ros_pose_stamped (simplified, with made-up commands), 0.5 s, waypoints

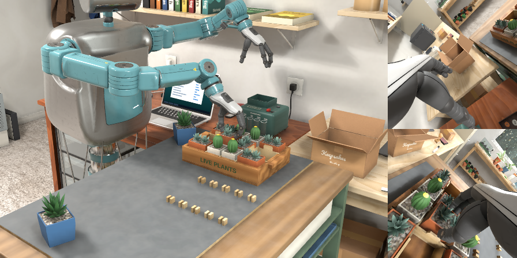R 594 38 113, 0 -1 -100, 100 -2 0, 45, tips 16 16 124, 21 76 126, 4 77 125. L 469 400 264, 0 0 -100, -100 0 0, 96, tips 15 12 123, 21 -106 124, 4 -106 125. Base. Camera 1350 -1190 695, -55 75 -37, 80 60 1
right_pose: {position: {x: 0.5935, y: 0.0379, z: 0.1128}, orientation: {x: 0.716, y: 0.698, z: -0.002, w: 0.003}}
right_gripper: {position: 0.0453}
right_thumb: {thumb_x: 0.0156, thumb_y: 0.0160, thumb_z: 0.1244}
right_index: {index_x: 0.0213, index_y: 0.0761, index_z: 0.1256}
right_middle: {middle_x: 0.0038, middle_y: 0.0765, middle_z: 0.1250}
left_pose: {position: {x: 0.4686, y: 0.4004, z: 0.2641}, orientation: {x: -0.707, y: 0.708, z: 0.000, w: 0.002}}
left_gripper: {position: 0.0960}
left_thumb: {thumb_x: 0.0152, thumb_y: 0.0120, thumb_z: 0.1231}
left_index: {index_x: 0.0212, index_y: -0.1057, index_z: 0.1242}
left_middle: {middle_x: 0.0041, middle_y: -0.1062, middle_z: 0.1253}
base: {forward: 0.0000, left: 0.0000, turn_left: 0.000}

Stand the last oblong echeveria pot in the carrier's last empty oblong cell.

right_pose: {position: {x: 0.5926, y: 0.0376, z: 0.1006}, orientation: {x: 0.716, y: 0.698, z: -0.001, w: 0.003}}
right_gripper: {position: 0.0307}
right_thumb: {thumb_x: 0.0168, thumb_y: 0.0301, thumb_z: 0.1224}
right_index: {index_x: 0.0210, index_y: 0.0671, index_z: 0.1243}
right_middle: {middle_x: 0.0040, middle_y: 0.0717, middle_z: 0.1247}
left_pose: {position: {x: 0.4683, y: 0.4003, z: 0.2642}, orientation: {x: -0.707, y: 0.708, z: 0.000, w: 0.002}}
base: {forward: -0.0001, left: 0.0000, turn_left: 0.000}
